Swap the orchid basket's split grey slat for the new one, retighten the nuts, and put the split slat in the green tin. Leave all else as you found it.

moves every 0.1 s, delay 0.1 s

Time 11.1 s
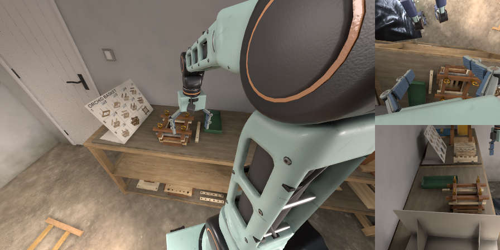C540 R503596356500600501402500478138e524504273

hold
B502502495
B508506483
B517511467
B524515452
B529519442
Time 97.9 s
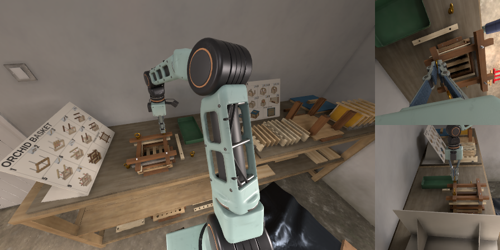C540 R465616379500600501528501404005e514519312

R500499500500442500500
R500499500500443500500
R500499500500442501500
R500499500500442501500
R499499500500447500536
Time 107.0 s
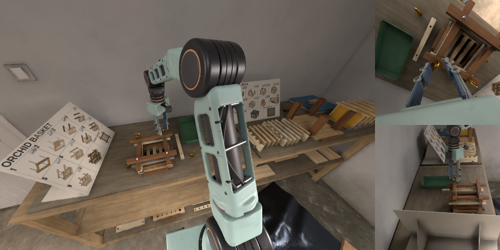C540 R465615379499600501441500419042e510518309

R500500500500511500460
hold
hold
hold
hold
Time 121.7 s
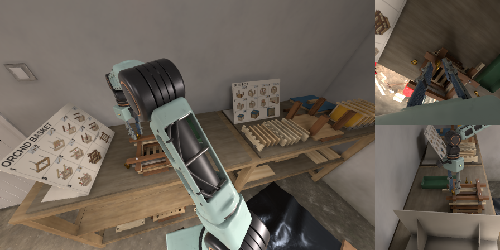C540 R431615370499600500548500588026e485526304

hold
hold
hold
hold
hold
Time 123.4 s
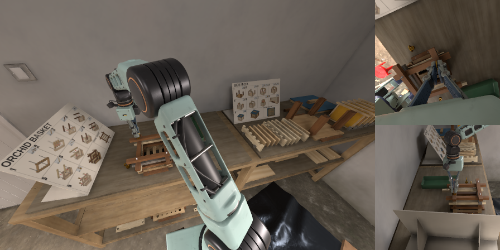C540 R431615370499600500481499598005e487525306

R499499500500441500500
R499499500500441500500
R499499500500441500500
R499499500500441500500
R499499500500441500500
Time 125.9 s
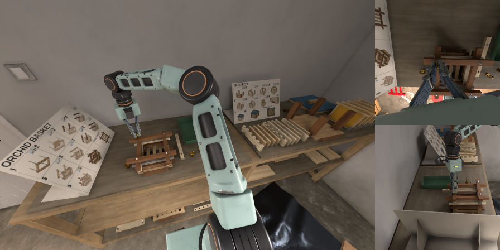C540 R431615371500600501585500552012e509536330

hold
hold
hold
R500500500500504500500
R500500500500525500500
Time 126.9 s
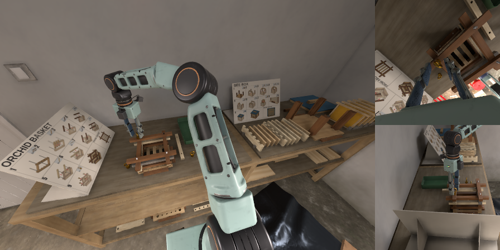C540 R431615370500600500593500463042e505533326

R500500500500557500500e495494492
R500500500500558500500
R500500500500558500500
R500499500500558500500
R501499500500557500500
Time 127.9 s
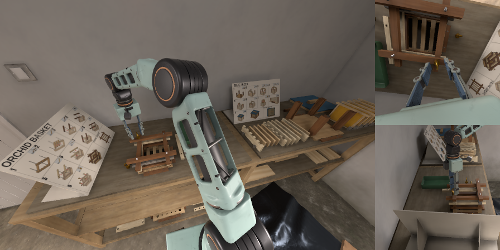C540 R431615370499600500415500448042e496527315

R499500500500558500500
R500500500500558500500e494499494
R500500500500557500500
R501500500500557500500
R499499500500557500500
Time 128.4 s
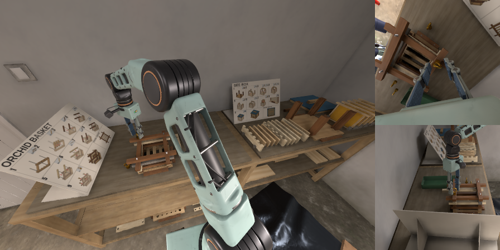C540 R431615370499600500415499553042e492526311

R500500500501558500500
R500501500501558500500
R500500500500557500500
R500500500500558500500
R500500500500554500460
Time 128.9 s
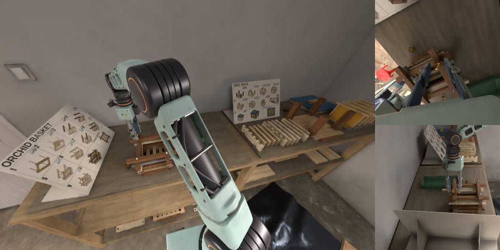C540 R431615371499600500508500600042e487525306

R500500500500534500460
R500500500500511500460
R500500500500501500466
hold
hold
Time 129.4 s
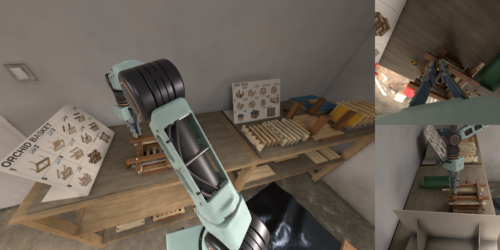C540 R431615370499600500548500588006e484526304

hold
hold
hold
hold
R500499500500475500500
R500499500500451500500
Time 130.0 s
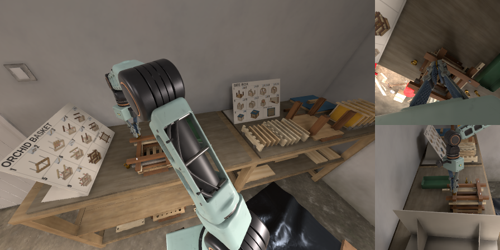C540 R431615370499600500543500590005e485526304

R500499500500443500500
R500499500500442500500
R500499500500442500500
R500499501500443500500e512501510
R500499501500442500500
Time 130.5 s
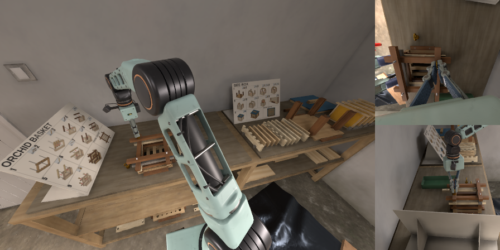C540 R431615370499600500440499580005e489525308

R500499501500442500500
R499499501500442500500
R499499501500442500500
R499499501500442500500
R498499501500442501500
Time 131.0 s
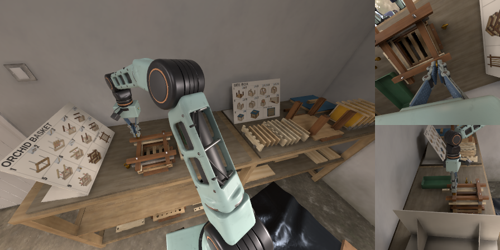C540 R431615370500600500402500482005e494526313

R498499501500442501500
R498499500500443500500
R497499500500442500500
R497499500500441501500
R497499500500442501500
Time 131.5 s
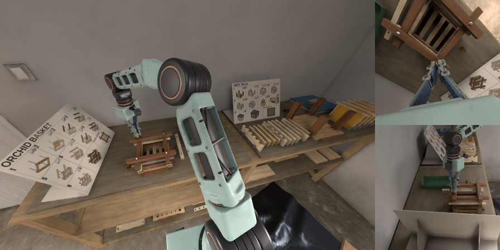C540 R431615370500600500473500404005e499528317

R497499499500443501500
R497499499500442501500e510506512
R497499499500441501500
R497499499499442501500
R497499498500443501500
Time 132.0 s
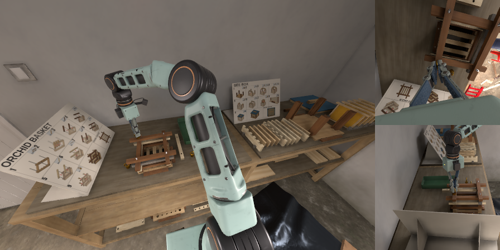C540 R431615371500600501573500432005e503531323

R498499498500442501500
R498499498499442501500
R498499498500442500500
R498499498500446500536e508510512
R498500498499467501500
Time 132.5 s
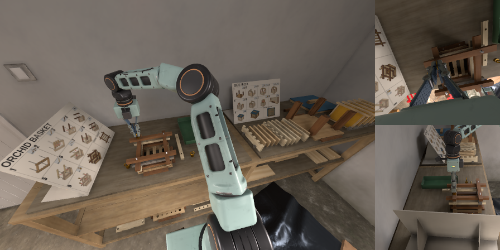C540 R431615371500600501594500535005e507534328

R499500499499489501500
hold
hold
hold
R500501499500504499500
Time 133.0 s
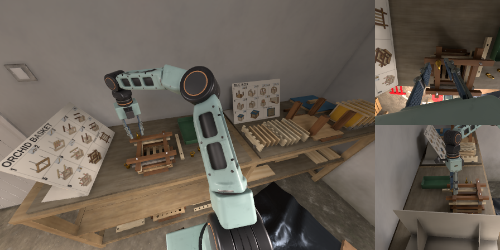C540 R431615371499600500585501552042e509537330

R500501499500524499500
R500500500500546500500
R501499500500556500500
R500500500500558500500
R500500500500559500500
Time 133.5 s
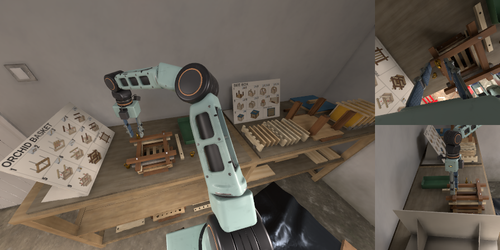C540 R431615370500600500599501485042e507534327

R500500500500558500500
R500499500500558500500
R500500500500557500500
R500500500500557500500
R500500500500557500500e494497493
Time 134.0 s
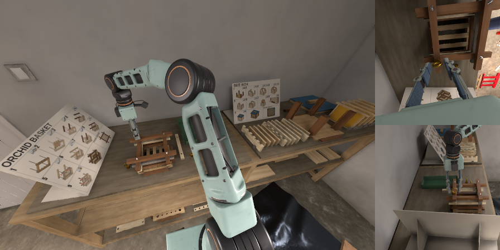C540 R431615370499600500530501405042e502529321

R500499500500557500500
R500500501500558500500
R500500500500558500500
R500500500500558500500
R500500500500558500500
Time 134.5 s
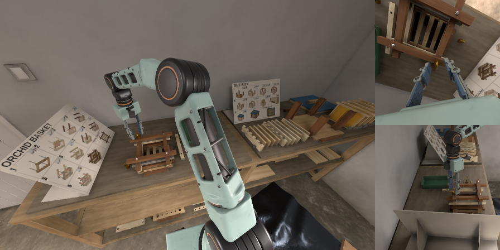C540 R431615370499600501429500430042e498527316

R500500500500558500500
R500500500500557500500
R501500500500558500500
R500500500500558500500
R500500500500557500500
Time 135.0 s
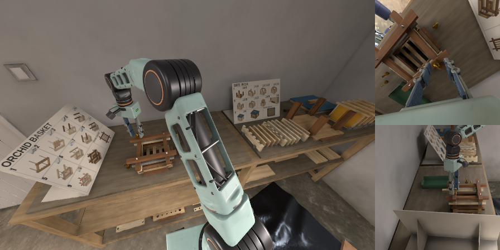C540 R431615370499600500405499533042e493526311

R500500500500558500500
R500500501500557500500
R500500501501557500500
R500500500501557500500e494499494
R500499499500557500500
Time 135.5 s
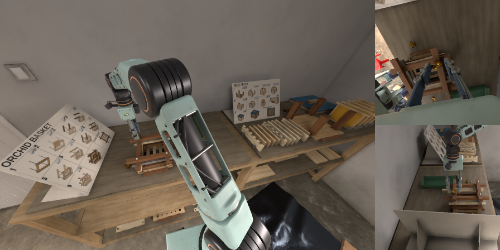C540 R431615370499600501487499599042e488525306

R501500500500554500460
R500500500500533500460
R500500500500511500460
R500500500500501500465
hold
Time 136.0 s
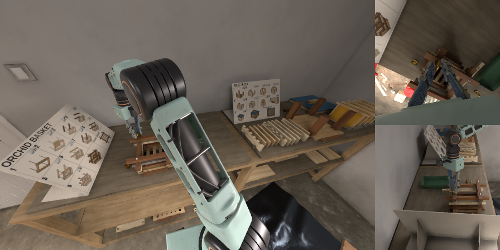C540 R431615371499600501548500588018e485525304

hold
hold
hold
hold
hold
R500500500500476500500
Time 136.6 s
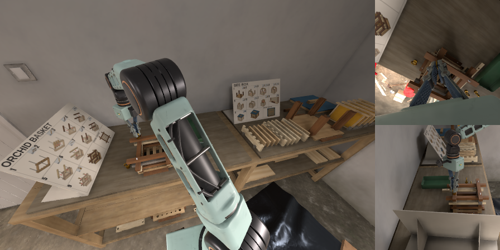C540 R431615370499600501547500588005e485525304

R500500500500451500500
R500500500500442500500
R500500500500442500500
R500500500500442500500
R500500500500443500500
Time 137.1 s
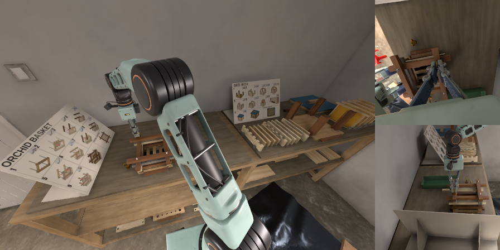C540 R431615370499600501459499591005e489525307

R500500501500442500500
R499500501500441500500
R499500501500442500500
R499500501500442500500
R499500501500442500500
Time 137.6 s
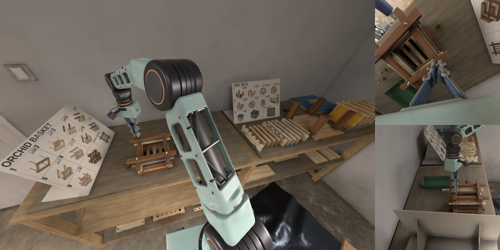C540 R431615370499600500400499504005e493526311

R498500501500442501500
R498500501500442501500
R498500501500441501500e511504511
R498500500500441501500
R497500500500443501500
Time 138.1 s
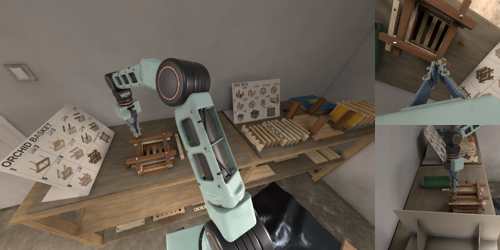C540 R431615370500600500452500412005e498527316

R497500500500443501500
R497500500500442501500
R497500500500442501500
R497500499500441501500
R497500499500442501500
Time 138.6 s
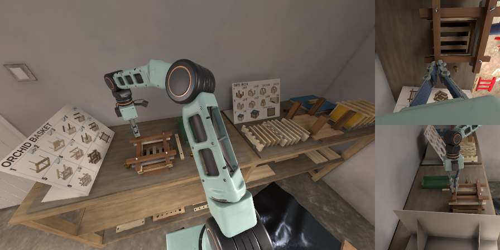C540 R431615371500600501557500418005e502530321

R497500499499442501500e510509513
R497500498499442501500
R498500498500441501500
R498500498500442501500
R498500498499447501536
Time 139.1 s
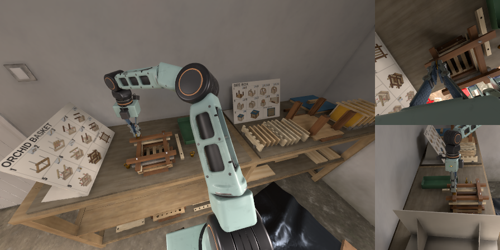C540 R431615371500600501599500514005e507534327

R498500498500467500500
R498500498500488500500
hold
hold
hold
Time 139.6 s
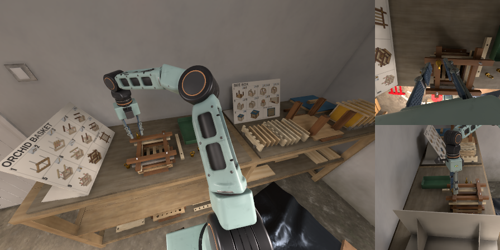C540 R430615370500600501585500552042e508536330

R500500500500504500500
R500500500500524500500
R500500500500546500500e496495494
R500499500500556500500
R500500500500557500500
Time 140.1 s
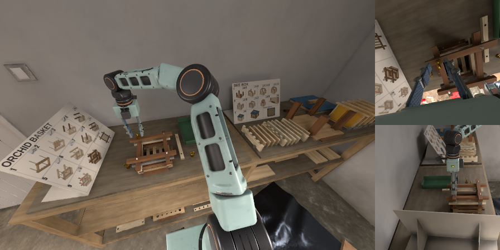C540 R431615370500600501600500508042e507535328

R500500500500557500500
R500500500500557500500
R500499500500556500500
R501500500500557500500
R500500500500556500500
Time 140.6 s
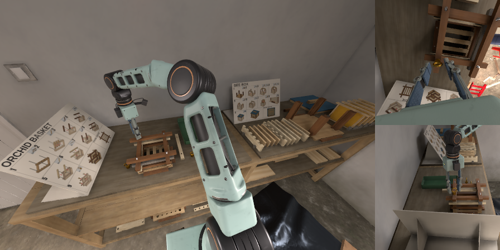C540 R431614370499600500553501415042e503530322

R500500500500556500500
R500500500500558500500
R500500500500554500460
R500500500500533500460
R500500500500511500460
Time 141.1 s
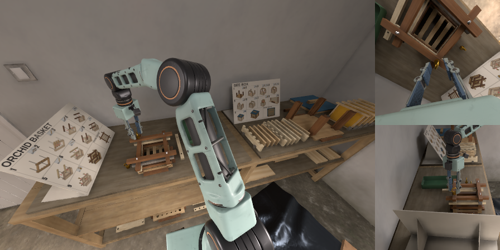C540 R431615370499600500455500410035e498527317

hold
hold
hold
hold
hold
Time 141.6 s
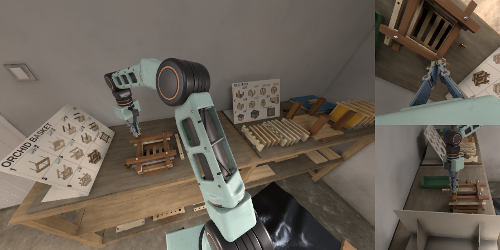C540 R431615371499600500452500412005e498527316

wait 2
R499499499500480500500
R499499499500460500500e508504509
R500499499500452500500
R500499500499452500500
R499499500499453500500
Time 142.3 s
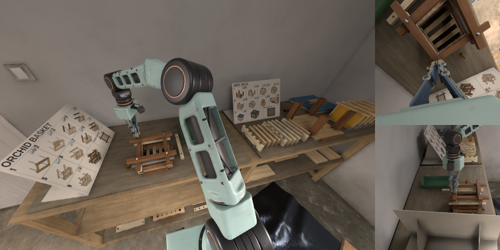C540 R431615370499600501498501400005e501528319

R499499500500453500500
R499499500500453501500
R499499500500453501500
R499500501500453500500
R499499501500456500500
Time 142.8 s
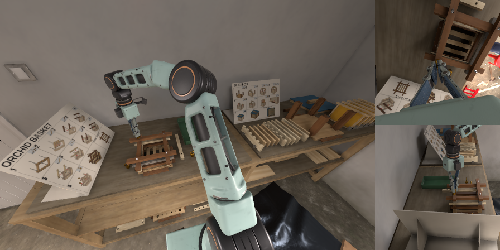C540 R431614370500600500577500436005e504531323

R499497501500473501500
R499495501
R499496501
R500498501500500500500
hold
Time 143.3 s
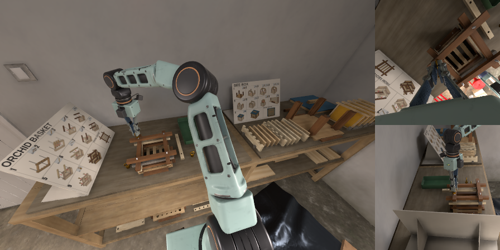C540 R430613370499600500596501474005e506532325

hold
hold
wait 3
R501501500
hold
R500500500
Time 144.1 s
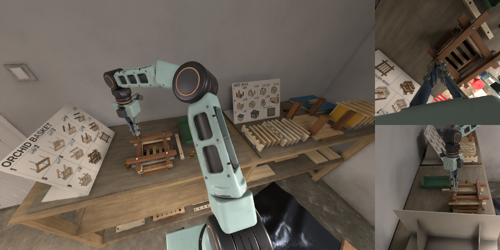C540 R431613370499600500597500474005e506532325

hold
R499495500500503500500
R497488501500509500500
R488487504500520500500
R475494508500535500500
R466509511500543499500
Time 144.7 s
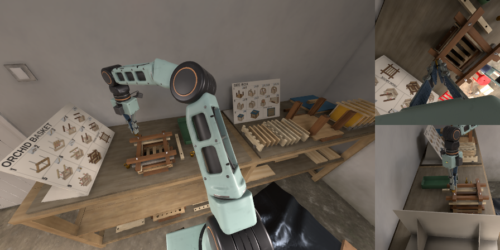C540 R428609371499600500591501459005e503533325

R463527511501546499500
R468541510501541500500
R476550508501533501500e479529508
R486551505501523501500e489523509
R494546502501513501500
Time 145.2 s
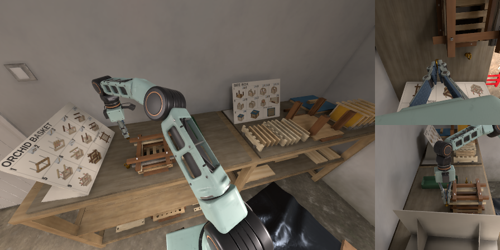C540 R411625377500600500536500407005e484548328

R498535500501506501500
R500524500
R501516500500501500500
R501511500
R500507500
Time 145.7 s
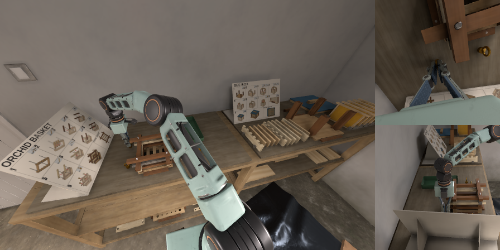C540 R410643377499600500523501403005e482554330

hold
hold
R500502500500499500522
hold
R500502500500500500500
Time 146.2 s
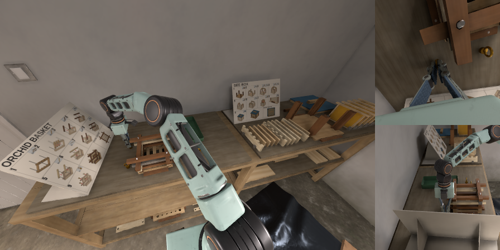C540 R409644377499600500524501403006e482555331

hold
hold
hold
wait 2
R500490500
R500480500
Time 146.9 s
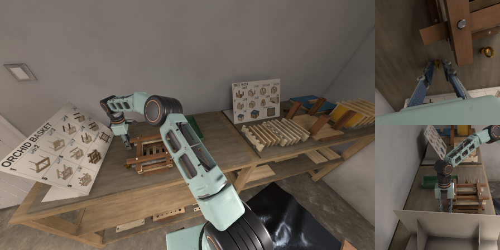C540 R410644377499600500523501403028e482555330

R500472500
R499468500
R499460500
R501456500500500500508
R506463496
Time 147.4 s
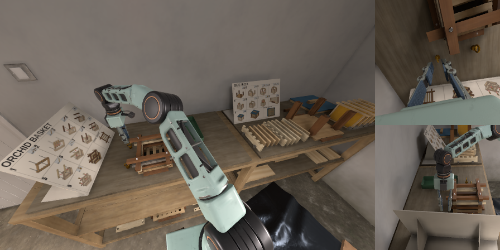C540 R409628377499600501524501403028e482550328

R512474491
R525482481
R538487471
R547491464499500500500
R549495461
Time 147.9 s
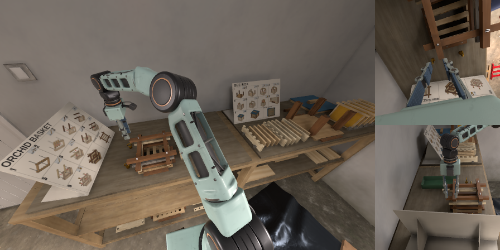C540 R420614369499600501524502403036e494533321

R549498461499499500500
R549501461
R547504463
R543508466
R530512476
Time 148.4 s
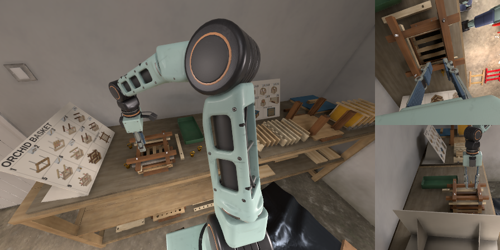C540 R448614348498600502525502403036e515512300

R517516487498499499500
R507517495
R501514499499500499464e501504510
R499508499e501503508
R500503500500500500500
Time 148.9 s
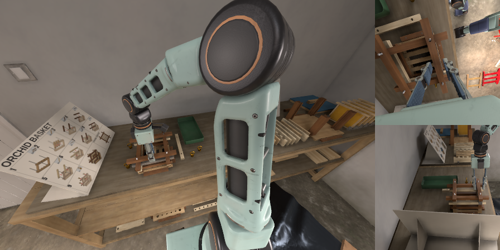C540 R457622341499600500525500403036e519510295

hold
hold
hold
hold
hold
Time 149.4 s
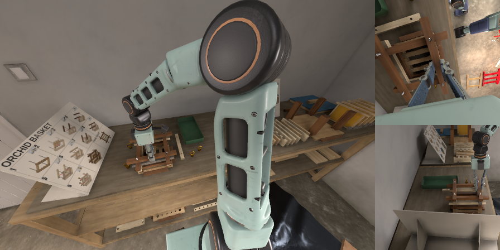C540 R457623341499600500525500403019e519510296

R500491500
R500482501
R499476502
R498476507
R494479523
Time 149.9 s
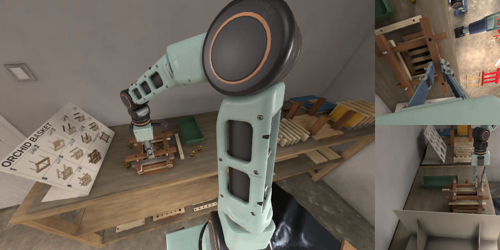C540 R456616341499600500525500403019e520509293

R490485539
R487493550500501500500
R486499556
R485506557
R486511557
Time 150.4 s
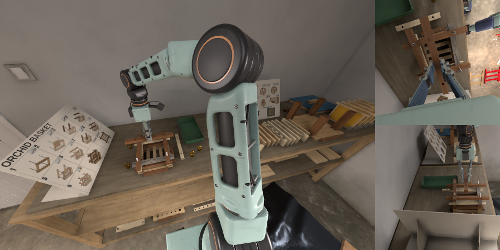C540 R451609363499600499524500403019e516517309

R486517555
R487524552
R489534542502501500500
R491542531
R495549517
